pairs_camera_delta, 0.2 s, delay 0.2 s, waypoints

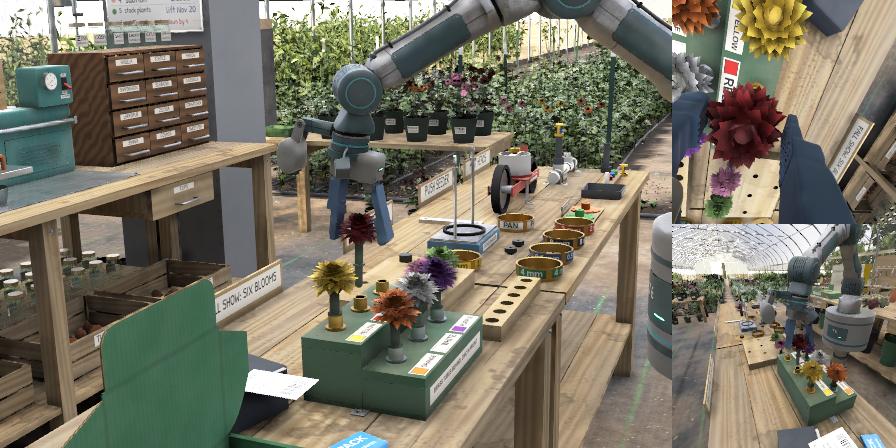R 6 14 1533, -12 95 30, -90 -23 37, 76. Base. Camera 613, -3 -97 -23

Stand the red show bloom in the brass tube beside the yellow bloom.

position x=-2 y=+3 z=-2 rotation rx=-0.5 ry=+0.4 rz=+0.3 grip=-1 | base forward=+0 left=+0 turn_left=+0.0
